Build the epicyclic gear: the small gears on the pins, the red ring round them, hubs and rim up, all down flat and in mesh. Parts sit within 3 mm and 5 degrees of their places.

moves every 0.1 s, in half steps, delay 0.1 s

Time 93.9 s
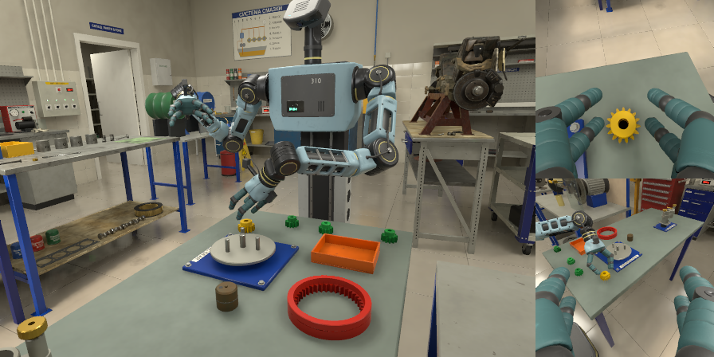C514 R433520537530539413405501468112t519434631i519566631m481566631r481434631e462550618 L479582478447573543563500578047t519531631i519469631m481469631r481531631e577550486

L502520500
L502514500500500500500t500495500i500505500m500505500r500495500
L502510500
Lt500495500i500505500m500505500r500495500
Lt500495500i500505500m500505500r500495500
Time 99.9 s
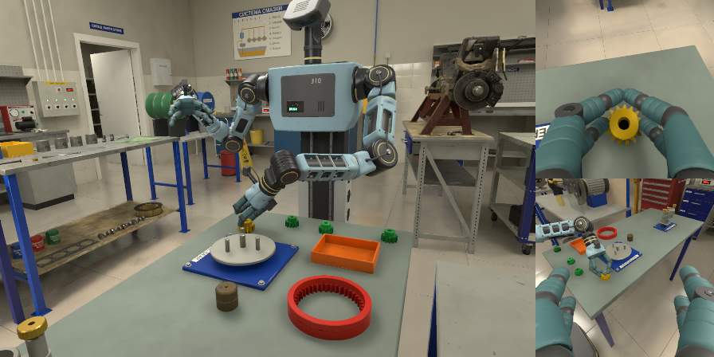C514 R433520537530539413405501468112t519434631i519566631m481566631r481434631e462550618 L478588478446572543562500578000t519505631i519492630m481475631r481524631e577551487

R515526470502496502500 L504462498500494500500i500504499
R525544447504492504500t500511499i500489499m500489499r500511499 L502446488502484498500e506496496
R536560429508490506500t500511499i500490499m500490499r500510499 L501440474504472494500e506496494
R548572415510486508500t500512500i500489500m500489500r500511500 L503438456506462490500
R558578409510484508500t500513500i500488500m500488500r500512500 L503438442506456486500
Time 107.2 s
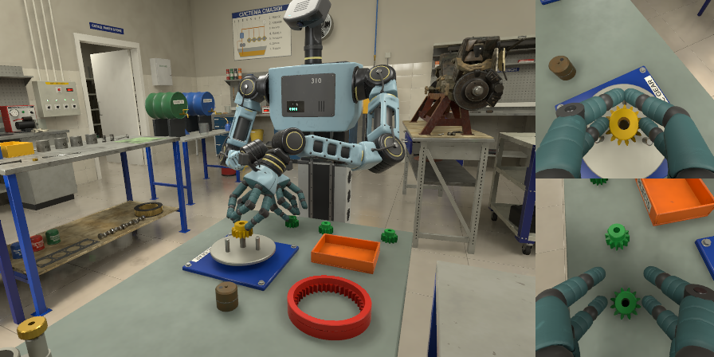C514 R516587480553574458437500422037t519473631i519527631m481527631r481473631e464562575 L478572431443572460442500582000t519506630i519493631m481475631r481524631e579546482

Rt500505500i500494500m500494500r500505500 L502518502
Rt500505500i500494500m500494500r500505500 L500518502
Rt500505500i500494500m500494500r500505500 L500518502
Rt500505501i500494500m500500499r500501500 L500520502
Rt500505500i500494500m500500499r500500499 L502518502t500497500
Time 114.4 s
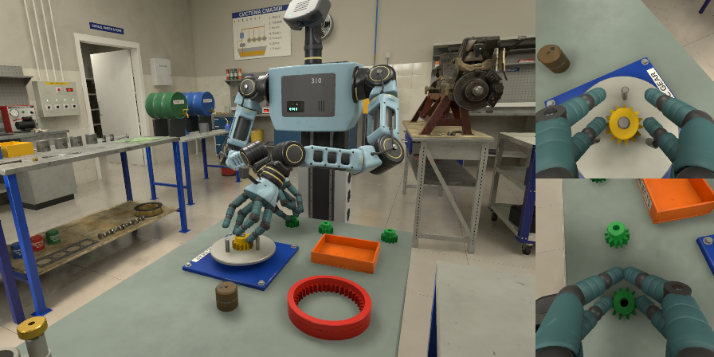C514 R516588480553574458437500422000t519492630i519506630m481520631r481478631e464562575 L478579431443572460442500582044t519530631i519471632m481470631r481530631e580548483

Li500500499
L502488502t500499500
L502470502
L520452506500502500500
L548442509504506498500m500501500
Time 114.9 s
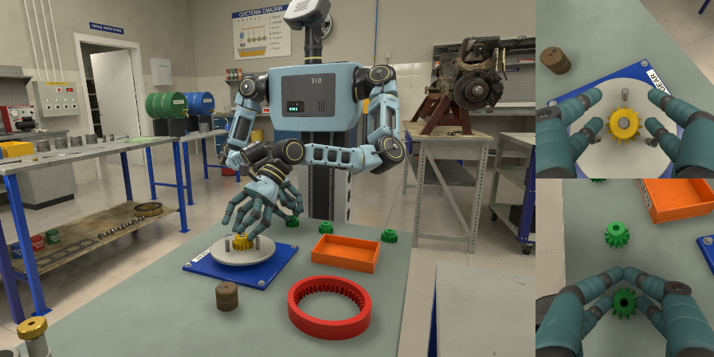C514 R516588480553574458437500422000t519492630i519506630m481520631r481478631e464562575 L479578431443572460442500582047t519532631i519469631m481467631r481531631e580547483

L584448516506510498500
L612462520510514498500t500499500i500501500r500499500e600502494
R502488502 L629478523510514496500t500498500i500503500m500503500r500496500
R502470500 L635488525512516496500t500493499i500511498m500511498r500488498
R492452482500504500500 L637498525512514494500t500497500i500504500m500505500r500495500
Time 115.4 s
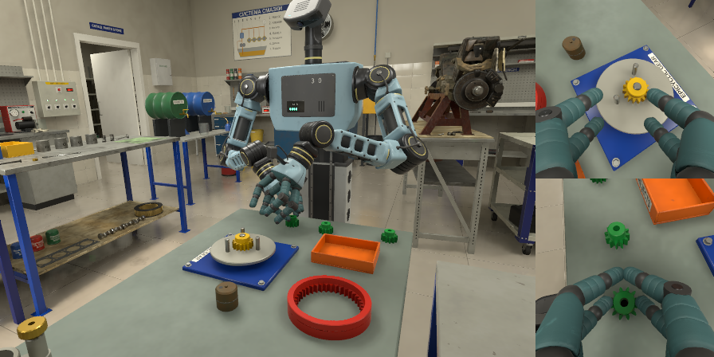C514 R516587480553574458437500422000t519492630i519506630m481520631r481478631e464562575 L498568434441574468448496586044t519530631i519470631m481469631r481529631e595547481

R479444456500508500500e501492452 L637506527510514496500t500491498i500512497m500513497r500488497
R466442427500512500500e505488432 L637512525508512496500t500502501i500497501m500498501r500504501
R458444405500516500500e506482416 L637518525506510496500t500503501m500496501
R452444395500518500500e504474408 L639520525
R450442391500518500500e504466406 L639522527498502498500
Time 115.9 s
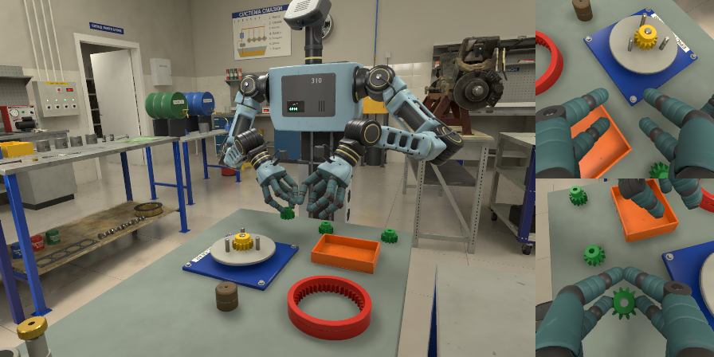C514 R511576467550574454432500426000t519492630i519506630m481520631r481478631e464560565 L526570440441577477456492589037t519527631i519474631m481474631r481526631e622542486

R450442393498520500500e504460410 L635518529496500500500e627406557
R450446395498520500500e504456414 L633516527492496500500e619370549
R454456405498518502500e504456424 L619512525492496500500e597344532
R458470421498516502500e505460438 L591508524e567378529
R465484435498512500500e505466452 L567506523496500500500e539454549
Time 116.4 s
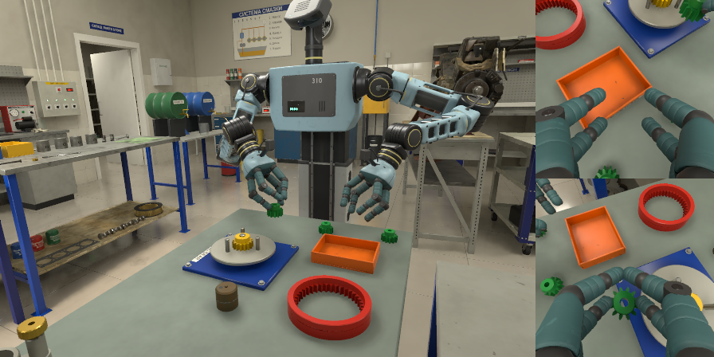C514 R502567447544574449424500435000t519492630i519506630m481520631r481478631e465552546 L551574444441576473454495588040t519528631i519472631m481472631r481528631e649520497

R469492443498510500500e505470460 L558504521496498500500e528520577
R469496445498510500500e507468460 L566508517494496500500e522540594
R467504437498512502500e511462454 L578514518494496500500e516546610
R462514431500514502500e513458452 L584524518494496498500e506550614
R469526443500512502500 L564534513e496552590
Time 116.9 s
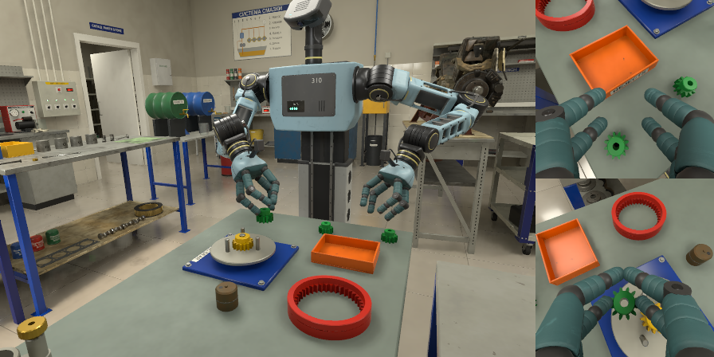C514 R494565432540574445419500441000t519492630i519506630m481520631r481478631e466545537 L567576448441575470452498588040t519528631i519472631m481472631r481528631e655519513

R479532464 L536538509e487548556
R488524486498506500500 L512530506e489532524
R494514496
hold
hold
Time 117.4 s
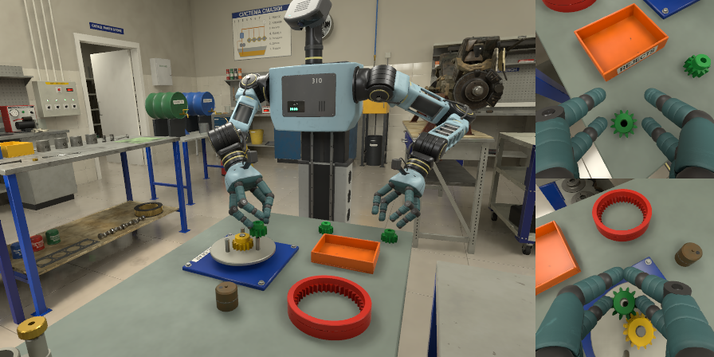C514 R491570425537574443416500446000t519492630i519506630m481520631r481478631e468541532 L574582449442575468452500588040t519528631i519472631m481472631r481528631e654527525

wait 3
L498498502
R498498504 L496498502
hold
R498498504
hold
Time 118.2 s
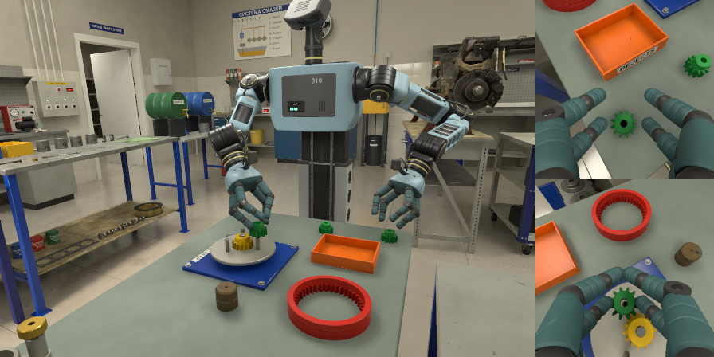C514 R491570425537574443416500446000t519492630i519506630m481520631r481478631e468541532 L573582449442575468451500587040t519528631i519472631m481472631r481528631e654528525

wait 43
R498500502500496500500 L500510502498504500500
R496504502500494498500 L500520502
R496506502 L500526502498504500500
R496508502 L500524502
R498510504 L500520502500502500500
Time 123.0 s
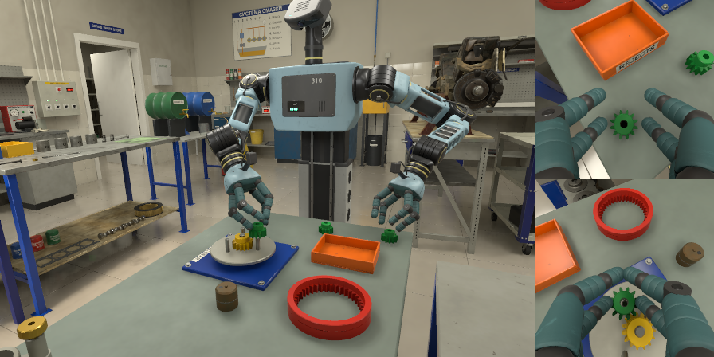C514 R491570425538574444417500444000t519492630i519506630m481520631r481478631e468540532 L573584449441575469453500588040t519528631i519472631m481472631r481528631e654528524

R498514504 L500514502t500494500i500505500m500505500r500494500
R500516504 L500510502
R500518502 Lt500494500i500505500m500505500
R500518502 Lt500494500i500505500m500505500r500494500
R498518504 Lt500494500i500505500m500505500r500494500
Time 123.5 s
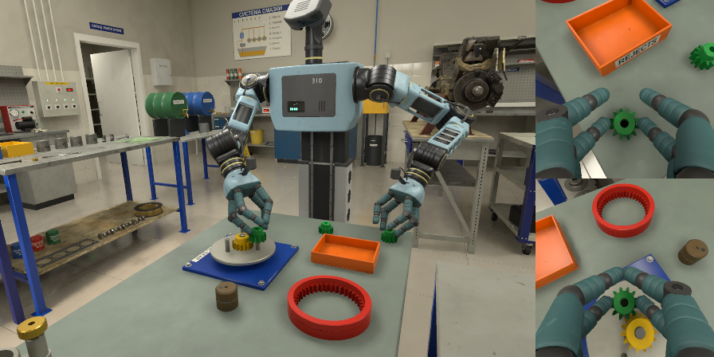C514 R490574425539573444417501444000t519492630i519506630m481520631r481478631e468541532 L573588449441575469454500589030t519522631i519477631m481477631r481523631e653528524

R498520504 Lt500494500i500505500m500505500r500494500
R498520504 Lt500494500i500505500m500500499r500500499
R500520502 Lt500494500i500505500m500500499r500500499
R500516502 Lt500494500i500505500
Lt500494500i500505500
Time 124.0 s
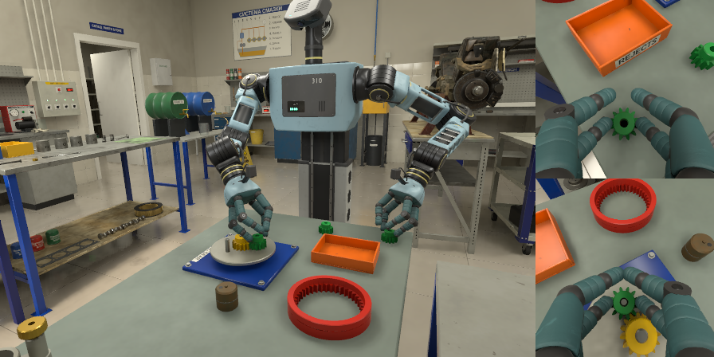C514 R490578425539573444417501444000t519492630i519506630m481520631r481478631e469541532 L573588449441575469454500589013t519513631i519484631m481478631r481521631e653528524

Lt500494500i500505500m500499500
Lt500495500i500505500
Li500505500
Li500505500
Li500505500
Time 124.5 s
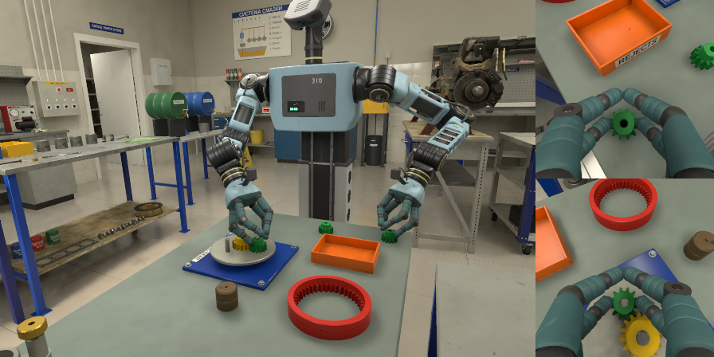C514 R490579425539573444417501444000t519492630i519506630m481520631r481478631e469541532 L573588449441575469454500589000t519505632i519491631m481477631r481521631e653528524

Lt500496498i500503498m500503499r500496499
Lt500495498i500504498m500505499r500494499
hold
Li500505498
hold
hold
hold
hold
hold
Li500504498
Lt500497498
hold
hold
hold
hold
hold
hold
Lt500498499
Li500503498
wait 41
Rt500498500i500501499m500498499r500503499
Rt500489501i500512501m500503500r500498500
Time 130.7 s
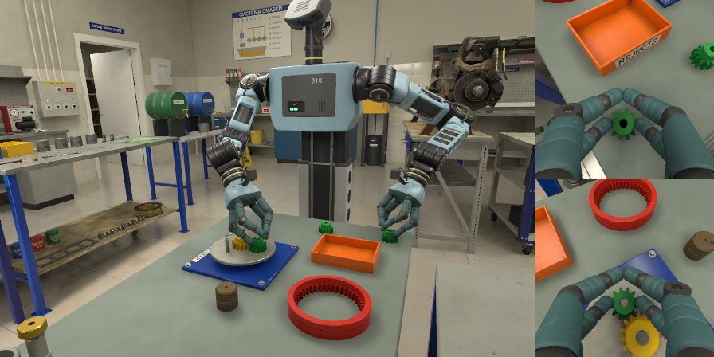C514 R490579425539573444417501444000t519492630i519506630m481520631r481478631e469541532 L573588449441575469454500589000t519504631i519491630m481478631r481519631e653528524

Rt500482501i500520501m500507500r500495500
Rt500483500i500520501m500508500r500494500
Rm500506500
Rm500503500
hold
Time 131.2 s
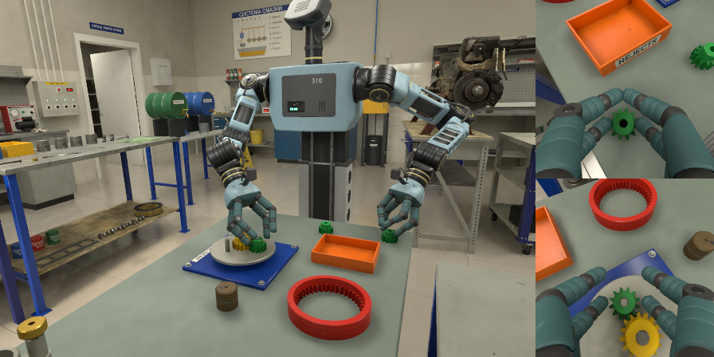C514 R490579425539573444417501444037t519473631i519527631m481528631r481472631e469541532 L573588449441575469454500589000t519504631i519491630m481478631r481519631e653528524

hold
R500484504 L498484502
R498466506 L496466502
R487450524 L476446499
R473444551e471520533 L450436495500498500500
R456450581e459538559 L416438488
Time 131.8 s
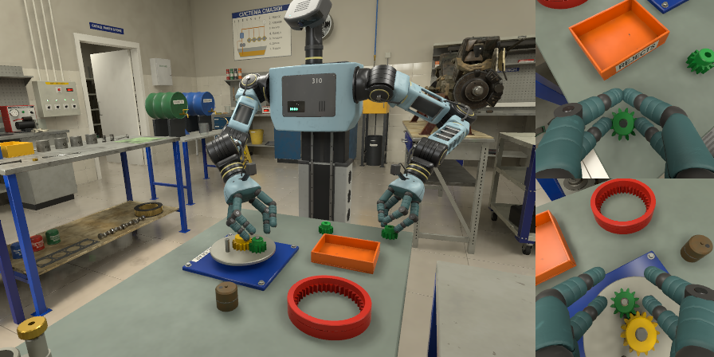C514 R490575426539573444417500444040t519472631i519528631m481528631r481472631e468542533 L572584449441575469454500589000t519504631i519491630m481478631r481519631e654528523

R444462601e454544577 L392444482500496500500
R436478615e450544591 L380454479e456522389
R435488621e450538597 L375460477500496500500e432548399
R435490623e452532601 L373466475e408574414
R435492623502498500500e456524603 L369468475498498502500
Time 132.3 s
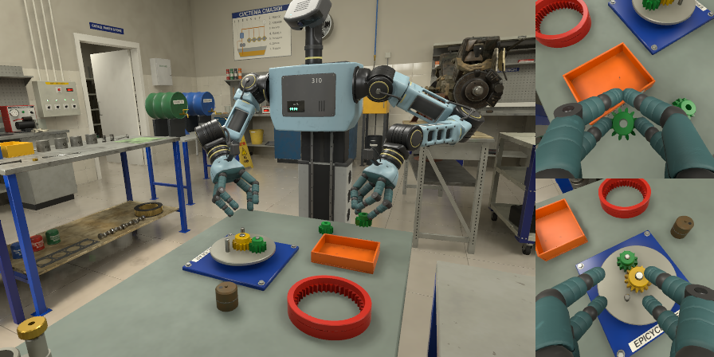C514 R479568445538573444417500444040t519472631i519528631m481528631r481472631e458550549 L552573445442575468452500588000t519504631i519491630m481478631r481519631e647531505

R439492617e462516597 L365470475498498502500
R444492607 L363470475
R456494587 L363474475500498500500
R465494565 L363476475500496500500
R479496540 L365480473
